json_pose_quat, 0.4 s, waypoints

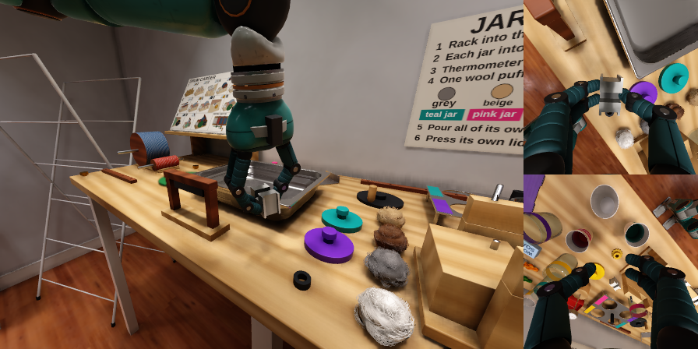R 459 -429 1065, 7 3 -100, -71 71 -3, 41, tips 0 -30 146, 12 29 146, -12 29 146. L 408 209 959, 22 8 -97, 86 -48 16, 21, tips 0 18 144, 12 -20 146, -12 -20 146. Base. Head 36 17. Camera 184 55 1081, 77 56 -30, 59 -81 0
{"right": {"position": [0.459, -0.429, 1.065], "rotation": [0.038, -0.384, 0.923, 0.000], "gripper": 0.041, "thumb": [0.000, -0.030, 0.146], "index": [0.012, 0.029, 0.146], "middle": [-0.012, 0.029, 0.146]}, "left": {"position": [0.408, 0.209, 0.959], "rotation": [0.022, 0.853, 0.507, 0.117], "gripper": 0.021, "thumb": [0.000, 0.018, 0.144], "index": [0.012, -0.020, 0.146], "middle": [-0.012, -0.020, 0.146]}, "base": [0.000, 0.000, 0.000], "head": [0.626, 0.300]}

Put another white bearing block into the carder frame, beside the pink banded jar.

{"right": {"position": [0.460, -0.429, 1.065], "rotation": [0.037, -0.384, 0.923, 0.000], "index": [0.012, 0.029, 0.147], "middle": [-0.012, 0.029, 0.147]}, "left": {"position": [0.419, 0.161, 1.012], "rotation": [0.010, 0.805, 0.583, 0.107], "gripper": 0.006, "thumb": [0.000, -0.009, 0.130], "index": [0.012, 0.005, 0.136], "middle": [-0.012, 0.004, 0.136]}}
